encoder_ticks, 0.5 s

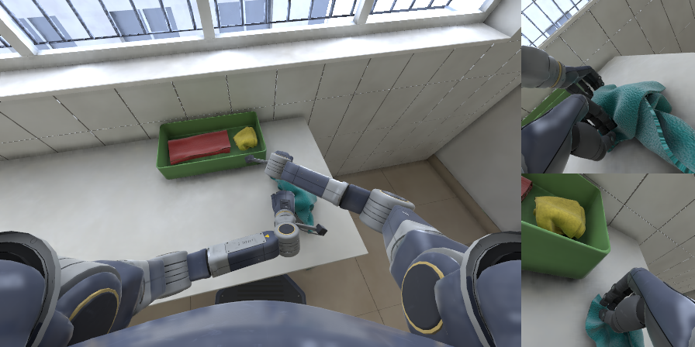R joints 21 44 -87 72 5 -69 81, 551 -69 798, 4 -1 -100, 96 -26 4, 0, tips 15 38 125, 20 53 126, 4 52 126, -13 47 121, -28 49 109. L joints -9 13 -66 80 -42 -72 82, 392 -95 798, 30 -2 -95, -95 5 -30, 1, tips 16 -43 121, 20 -60 125, 4 -58 124, -12 -54 121, -28 -56 109. Torso joints 639. Base. Head 0 58. Camera 100 0 1486, 53 0 -85, 0 -100 0
2282,2549,1061,2865,2109,1267,2972,0,15,38,125,20,53,126,4,52,126,-13,47,121,-28,49,109,1946,2194,1297,2962,1569,1233,2981,1,16,-43,121,20,-60,125,4,-58,124,-12,-54,121,-28,-56,109,639,0,0,2048,2048,2707

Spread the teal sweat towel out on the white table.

2288,2550,1063,2877,2114,1256,2964,0,19,71,109,20,34,117,4,42,120,-13,47,122,-28,49,109,1949,2194,1302,2977,1585,1225,2960,0,18,-66,110,20,-41,118,4,-50,121,-12,-52,121,-28,-55,109,638,0,0,2048,2049,2707
